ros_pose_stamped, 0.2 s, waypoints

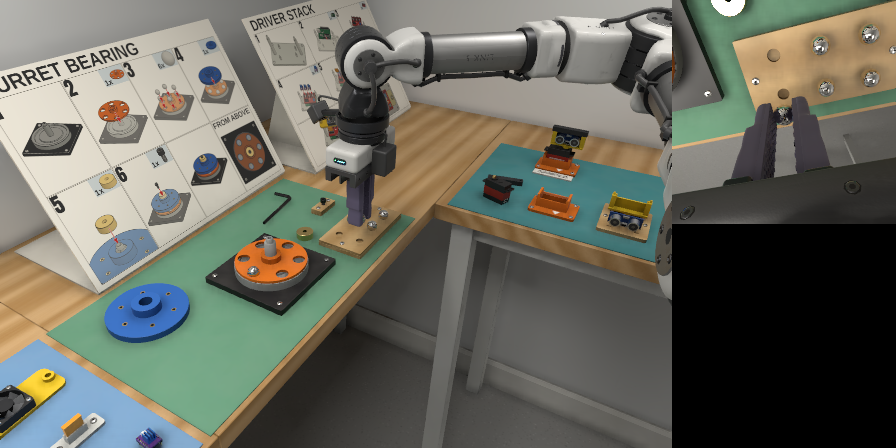R 656 -124 57, 1 -1 -100, 5 -100 1, 14. Base. Camera 311 434 453, 48 -69 -53, -82 -57 0
pose: {position: {x: 0.6560, y: -0.1240, z: 0.0572}, orientation: {x: 1.000, y: 0.024, z: 0.003, w: 0.003}}
gripper: {position: 0.0143}
base: {forward: 0.0000, left: 0.0000, turn_left: 0.000}

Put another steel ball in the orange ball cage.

pose: {position: {x: 0.6709, y: -0.1012, z: 0.0951}, orientation: {x: 1.000, y: 0.024, z: 0.002, w: 0.004}}
gripper: {position: 0.0003}
base: {forward: -0.0001, left: 0.0001, turn_left: 0.000}
